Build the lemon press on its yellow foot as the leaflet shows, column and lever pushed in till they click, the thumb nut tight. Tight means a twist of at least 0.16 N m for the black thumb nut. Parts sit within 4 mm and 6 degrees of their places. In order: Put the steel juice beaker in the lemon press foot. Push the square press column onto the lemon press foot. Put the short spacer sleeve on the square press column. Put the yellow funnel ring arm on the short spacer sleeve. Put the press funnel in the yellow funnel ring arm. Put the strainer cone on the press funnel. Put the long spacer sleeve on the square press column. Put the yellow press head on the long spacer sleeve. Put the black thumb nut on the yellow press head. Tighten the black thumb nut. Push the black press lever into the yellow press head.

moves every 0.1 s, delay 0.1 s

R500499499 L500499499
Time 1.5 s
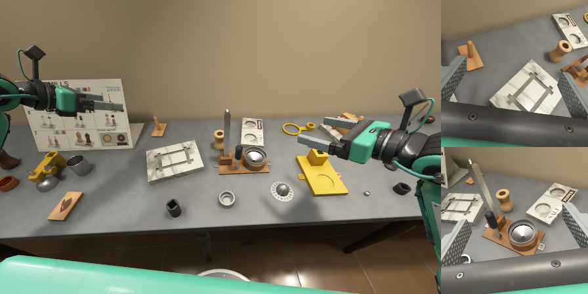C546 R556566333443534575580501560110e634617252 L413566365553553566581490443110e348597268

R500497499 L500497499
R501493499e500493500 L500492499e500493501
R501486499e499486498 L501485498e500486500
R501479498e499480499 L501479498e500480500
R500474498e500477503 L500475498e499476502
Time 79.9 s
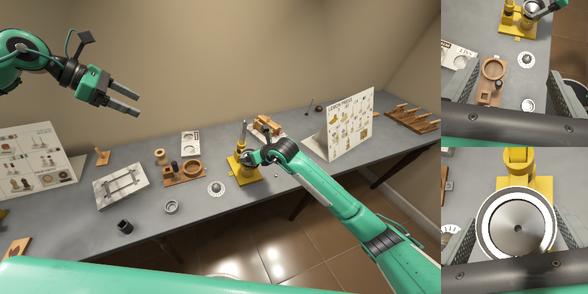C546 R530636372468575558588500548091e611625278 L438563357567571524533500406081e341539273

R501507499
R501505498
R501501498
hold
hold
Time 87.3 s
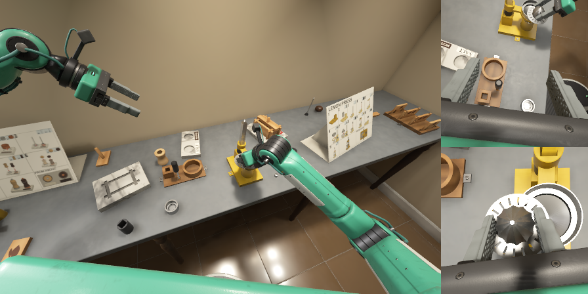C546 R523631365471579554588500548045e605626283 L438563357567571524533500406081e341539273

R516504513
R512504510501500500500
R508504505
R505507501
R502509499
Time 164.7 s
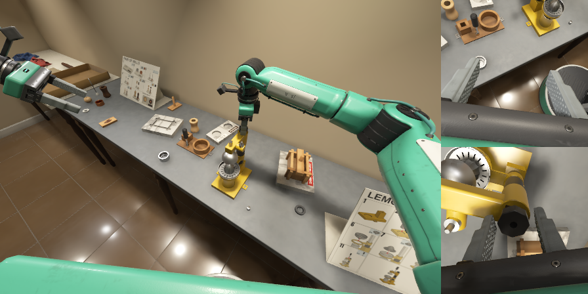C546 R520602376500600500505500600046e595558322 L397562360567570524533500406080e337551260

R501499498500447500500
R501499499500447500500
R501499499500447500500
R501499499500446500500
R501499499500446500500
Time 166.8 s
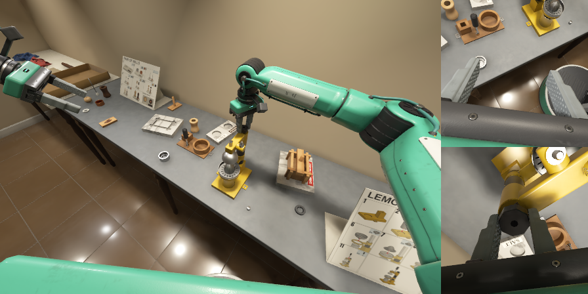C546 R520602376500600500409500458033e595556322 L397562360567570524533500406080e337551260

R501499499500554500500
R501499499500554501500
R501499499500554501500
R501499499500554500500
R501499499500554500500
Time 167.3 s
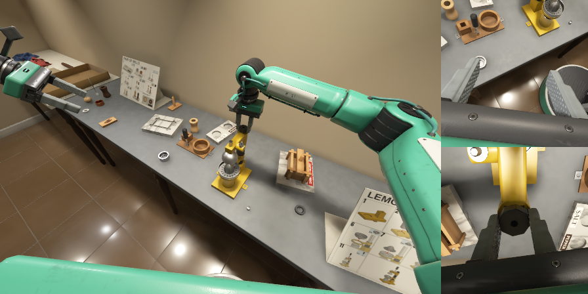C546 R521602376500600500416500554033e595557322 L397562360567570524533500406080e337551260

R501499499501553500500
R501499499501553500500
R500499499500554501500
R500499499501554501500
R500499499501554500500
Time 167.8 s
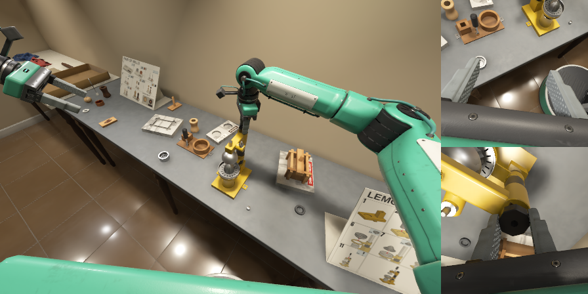C546 R521602376500600500499500600033e595558322 L397562360567570524533500406080e337551260

R500499500500554500500
R500499500500554500500
R500499500501553500500
R501499500501554500500
R501499500501554500500
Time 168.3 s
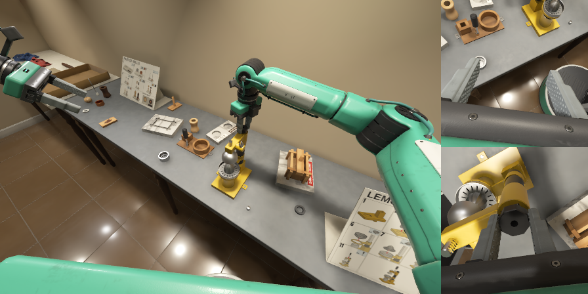C546 R520602376500600500583500555033e595559322 L397562361567570524533500406080e337551261

R501499500501554500500
R501499500501554500500
R501499500501554500500
R501499500501554500500
R501499500500554500500
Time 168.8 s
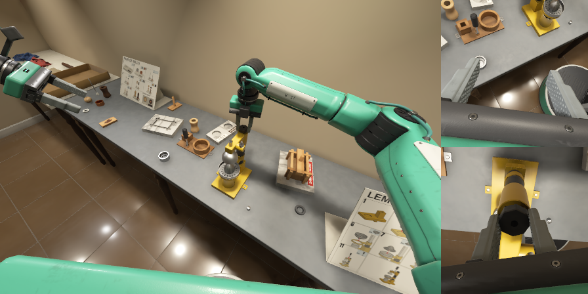C546 R520602376500600500592500460033e595560322 L397562361567570524533500406080e337551261

R501499500500554500500
R502499500500554500500
R502499500500554500500
R502499500500554500500
R502499500500550500513
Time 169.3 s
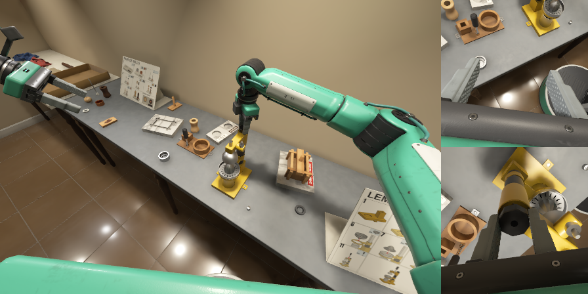C546 R520603376500600500516500401033e595562322 L397562361567570524533500406080e337551260

R502499499500531500500
R501500499500512500500
hold
R500499498500496500500
R501499498500477500500
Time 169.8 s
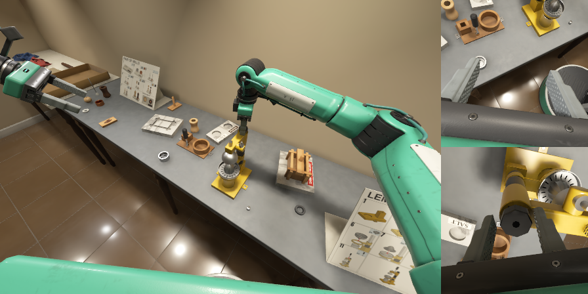C546 R520603376500600500478500402046e594562322 L397562360567570524533500406080e337551260

R501499498500457500500
R502499499500448500500
R501499499501447500500
R501498499501446500500
R501498498500446500500
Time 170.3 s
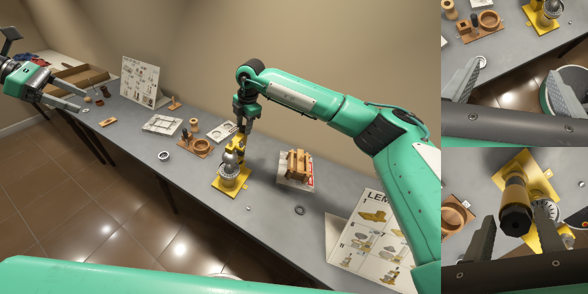C546 R520603376500600500555500417046e595561322 L397562360567570524533500406080e337551260

R501499499500446500500
R501500499500446500500
R501499499500446500500
R501499498500446500500
R501499498500446500500
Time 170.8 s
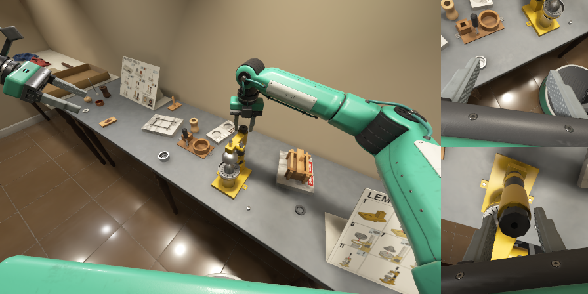C546 R520603376500600500600500502046e595559322 L397562360567570524533500406080e337551260

R501499499500446500500
R501499499500446500500
R501499499500447500500
R501499499500447501500
R501499498500447501500
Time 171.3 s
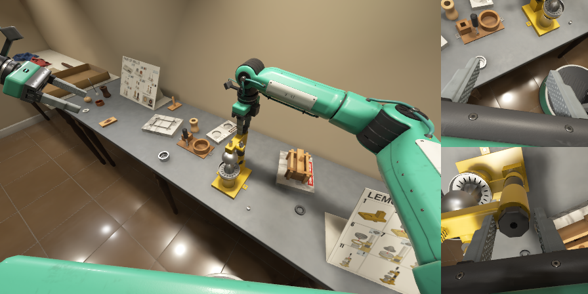C546 R520603376501600500553500585046e595558322 L397562360567570524533500406080e337551260

R501499498501446500500
R501499499501446500500
R501499499500446500500
R501499499500446500500
R501499499500447500500
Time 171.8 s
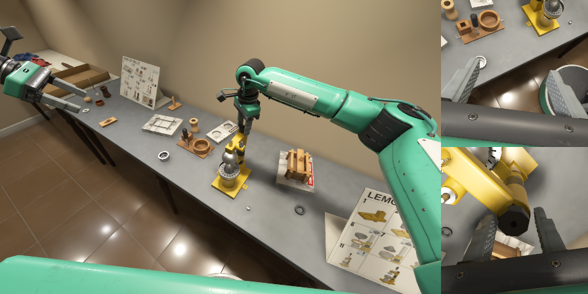C546 R520603376500600500457500590046e595557322 L397562360567570524533500406080e337551260

R501499499500446500500
R501499498500446500500
R501499498500447500500
R502499499500446500500
R501499499500446500500
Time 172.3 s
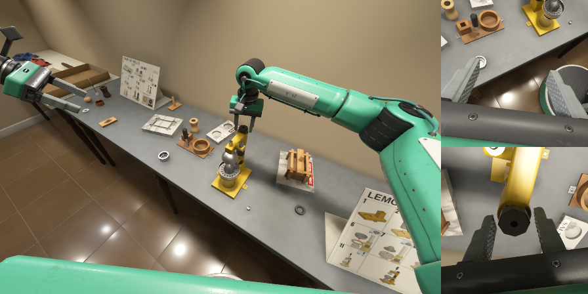C546 R520603376500600500401500513046e595557322 L397562360567570524533500406080e337551260

R501499499501447500500
R501499498501450500500
R501499498500468499500
hold
R501499499
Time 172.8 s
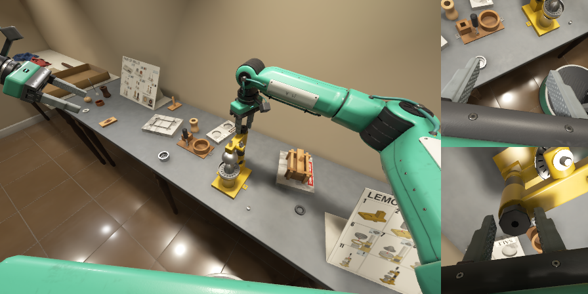C546 R520603376500600500420500439046e595556322 L397562360567570524533500406080e337551260

R501499499500500500460
R501499499500500501460
R501499499500500501460
R502499499500501500490
R502499499500500500490
R502499499500500500490
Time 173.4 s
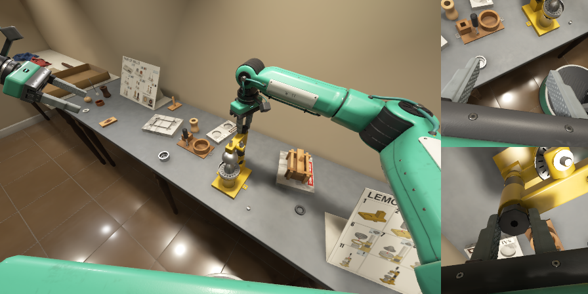C546 R520603376500600500420500439033e595556322 L397562360567570524533500406080e337551260

hold
hold
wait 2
R502499499500523500500
R502499499500546500500
R501499499500555500500
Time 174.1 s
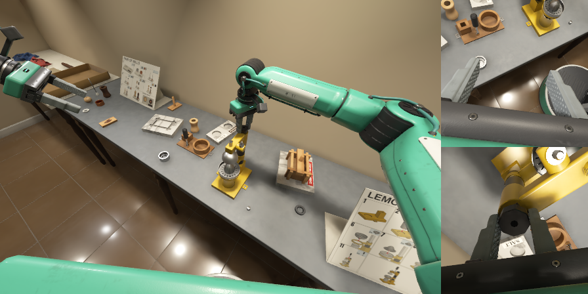C546 R520603376500600500409500458033e595556322 L397562360567570524533500406080e337551260

R501499499500555500500
R501499499501555500500
R501499499501555500500
R501499499500555501500
R501499499500556501500
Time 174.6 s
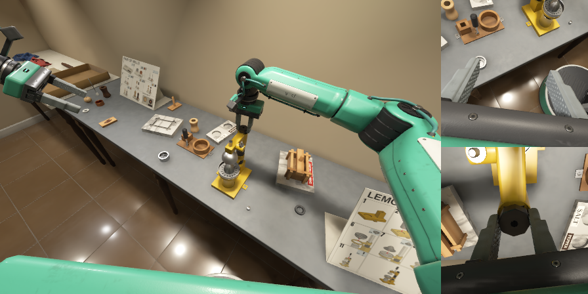C546 R520603376500600500417500556033e595557322 L397562360567570524533500406080e337551260

R501499499500555500500
R501499499501555500500
R500499499501555500500
R500499499500555500500
R500499499501555500500
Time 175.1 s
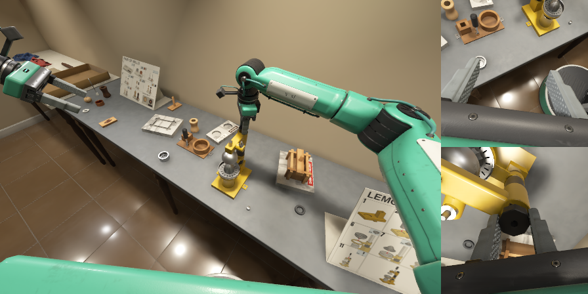C546 R520603376500600500504500600033e595558322 L397562360567570524533500406080e337551260

R500499500501555500500
R500499500500555500500
R500499500501555500500
R501499500501555500500
R501499500501555500500
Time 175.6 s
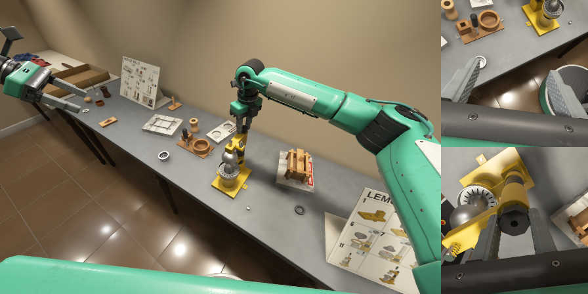C546 R520603376500600500587500549033e595559322 L397562361567570524533500406080e337551261

R501499500501555500500
R501499500501555500500
R501499500501555500500
R501499500500556500500
R501499500500555500500
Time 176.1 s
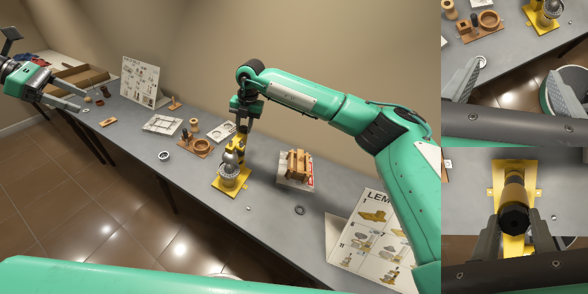C546 R520603376500600500587500451033e595560322 L397562361567570524533500406080e337551261

R501499500501555500500
R502499500500555500500
R502499500500552500512
R502499500500533500500e496507501
R502499499500512500500
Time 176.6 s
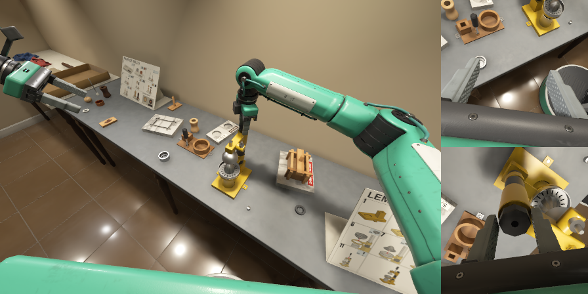C546 R521603376500600500510500400045e595562322 L397562360567570524533500406080e337551260

hold
R501499498500496500500
R500499498500477500500
R500499499500457500500
R501499499501447500500
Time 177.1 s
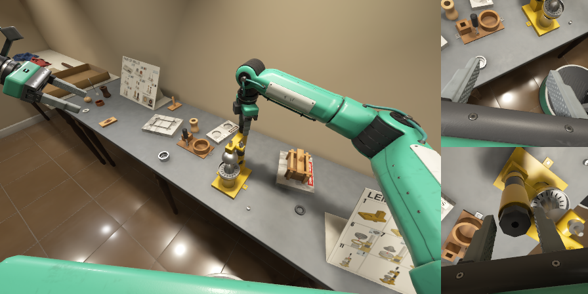C546 R520603376500600500527500404045e594563322 L397562360567570524533500406080e337551260

R502499499501445500500
R502499498500444500500
R501499499500445500500
R500499499500445500500
R501499499500445500500
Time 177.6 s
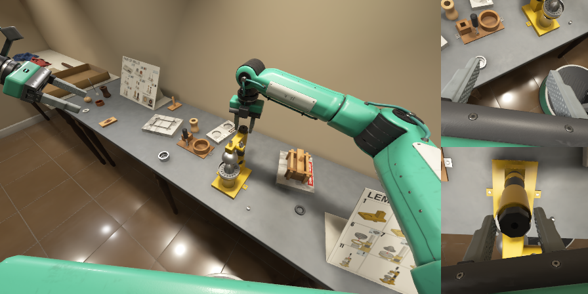C546 R520603376500600500596500472045e595561322 L397562360567570524533500406080e337551260

R501499498500445500500
R501499498501445500500
R501499499501445500500
R501499499500449500500
R501499499500468500500
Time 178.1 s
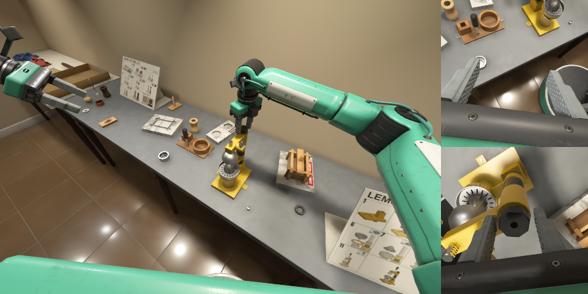C546 R520603376500600501574499567045e595559322 L397562360567570524533500406080e337551260

R501499499500488500500
hold
R501499498500500500460
R501499498500500501460
R502499499500501500466
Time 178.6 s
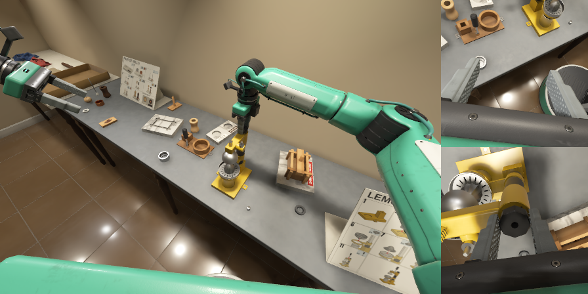C546 R520603376500600500560500580034e595559322 L397562360567570524533500406080e337551260

hold
R502499499500500500500
hold
hold
R501499499500508500500
R501499499500517500500
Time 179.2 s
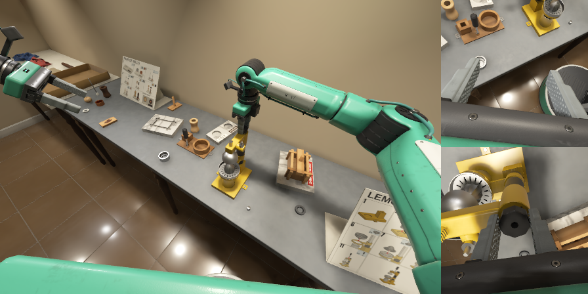C546 R520603376500600500561500579034e595559322 L397562360567570524533500406080e337551260

R502499499500520500500
R502499499500520500500
R501499499500520500500
R501499499500521500500
R501499499500521501500
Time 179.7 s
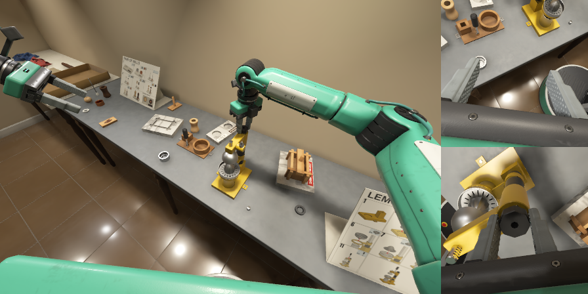C546 R520603376500600500585500552034e595559322 L397562360567570524533500406080e337551260

R501499499500520501500
R501499499500520500500
R501499499500519500500
R501499499500516501500
R501499499500512501500
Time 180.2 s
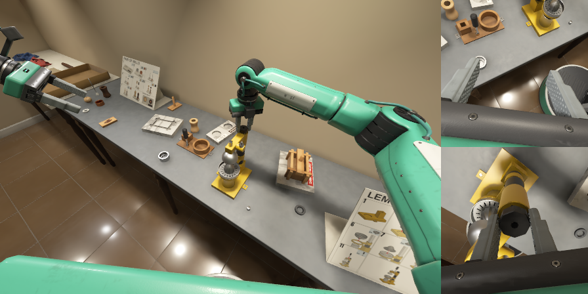C546 R520603376500600500598500518034e595560322 L397562360567570524533500406080e337551260

R501499499500511500500
R501499499500511500500
R501499499500511501500
R501499499500510501500
R501499499500510500500
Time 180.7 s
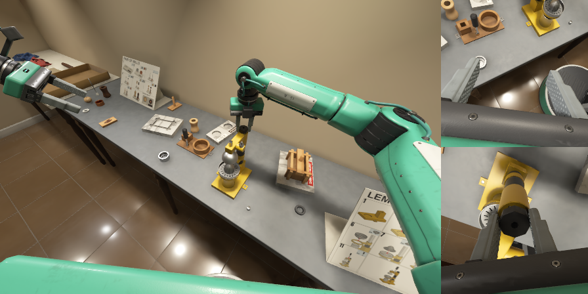C546 R520603376500600500600500498034e595560322 L397562360567570524533500406080e337551260

R501499499500511501500
R501499499500511501500
R501499499500510500500
R501499499501508500500
R501499499501506501500
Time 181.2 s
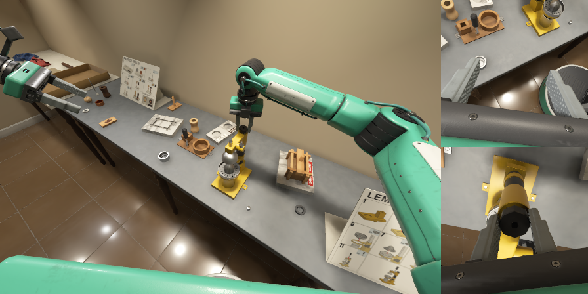C546 R520603376500600500598499480034e595560322 L397562360567570524533500406080e337551260

R501499499500504501500
R501499499500504500500
R501499499501504500500
R501499499501505501500
R501499499500505501500
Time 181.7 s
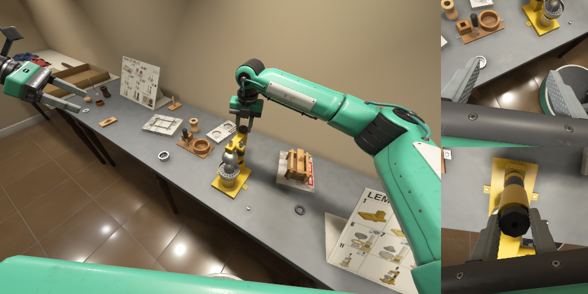C546 R521603376500600500596500473034e595560322 L397562360567570524533500406080e337551260

R501499499500504500500
R501499499501504500500
R501499499501504501500
R501499499500505501500
R501499499500505500500
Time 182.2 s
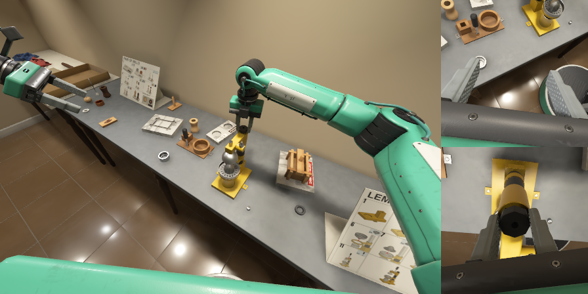C546 R521603376500600500594500467034e595561322 L397562360567570524533500406080e337551260

R501499499501505500500
R501499499501504501500
R501499499500504500500
R501499499500505500500
R501499499501505501500
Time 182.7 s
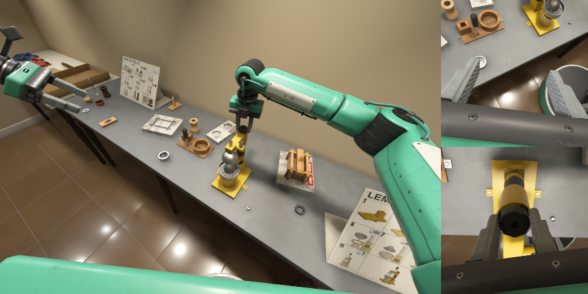C546 R520603376501600500592499461034e594561322 L397562360567570524533500406080e337551260

R501499499501505500500
R501499499500507500500
R501499499500500500500
hold
hold
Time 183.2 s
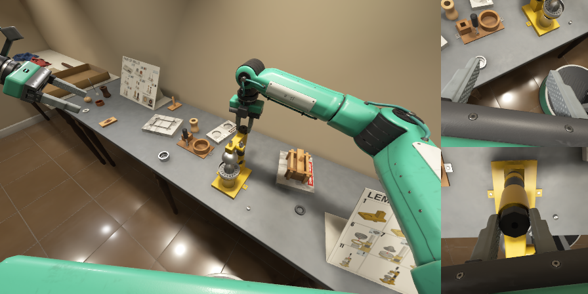C546 R521603376501600500590500457034e595561322 L397562360567570524533500406080e337551260

R501499498
hold
R501499498500499500521
hold
hold
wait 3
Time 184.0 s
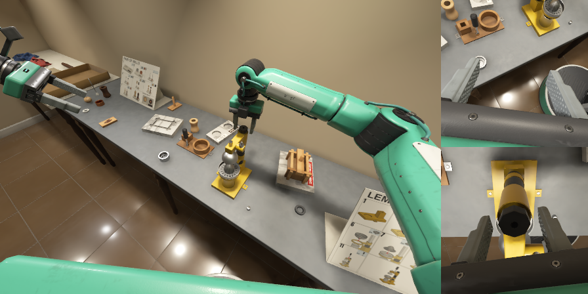C546 R521603376501600500591499458055e595561322 L397562360567570524533500406080e337551260

R501486499 L508507506500497500497
R503473498501499500503 L516516513500493500495
R510468494504496501500 L523524520500489501500
R518470491506492501500 L528529525500487501497
R526475487509489501500 L531532528500486500500
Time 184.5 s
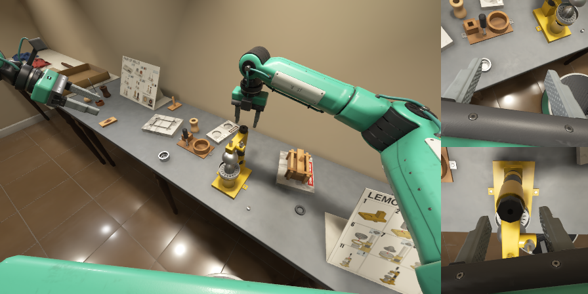C546 R523593375500600504592501462058e597556321 L404570367563571531544500410072e338551263

R530481485511487501504 L532533529500485500497
R532484484512486501500 L531533528500485500500
R532484484512485501503 L530533528500485501497
R532484484512485501500 L529534528500485501500e514494535
R532484483511485501503 L529533529500485500497
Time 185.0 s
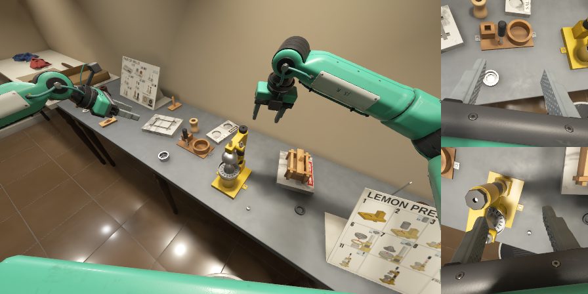C546 R538583367495597524599508488065e616553310 L420589383553571546566500425066e341550275

R532484483511485502500 L530533529500485500500
R531485483512486502503 L530533528500486501497
R531484483512486501500 L529534528500486501500
R531483483512485501500 L529533528500485501497
R531483483512485501500 L528535528500485501500
